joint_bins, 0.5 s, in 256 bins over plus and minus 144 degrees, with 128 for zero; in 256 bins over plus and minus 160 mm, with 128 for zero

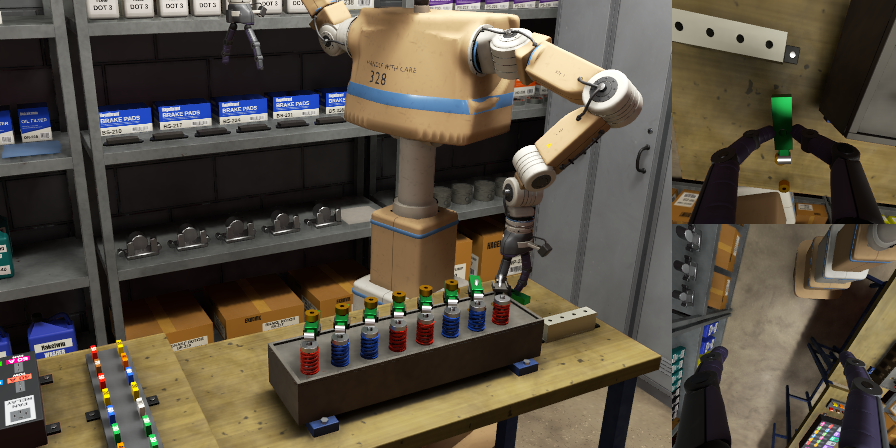R joints -12 146 32 110 -72 53 52, 311 -354 1334, 0 0 -100, 0 100 0, 126, tips 0 -74 146, 0 74 147. L joints 63 76 -120 119 -39 -30 -67, 166 419 885, 0 0 -100, 99 -13 0, 16, tips 0 15 145, 0 -17 146. Torso joints 673. Base. Camera 1452 1135 1582, -66 -66 -35, -71 71 0

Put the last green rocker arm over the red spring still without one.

128 128 128 128 128 128 128 255 128 128 128 128 128 128 140 134 139 135 105 138 167 1 128 128 128 128 128 128 128 128 128 128
